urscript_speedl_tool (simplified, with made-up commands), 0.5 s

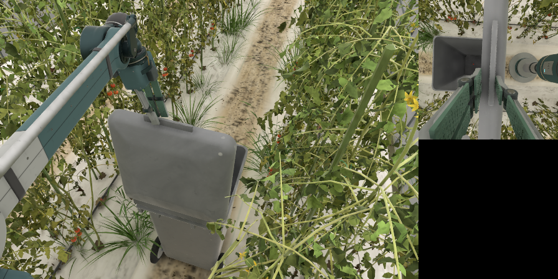R -174 698 752, 21 97 -9, -28 -3 -96, 31. Camera 2098, 1 74 68, 100 -1 0

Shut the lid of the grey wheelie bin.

speedl(in_tool([-0.015, -0.238, 0.043, -0.13, 0.37, -0.25]), a=5)
rq_move(199)
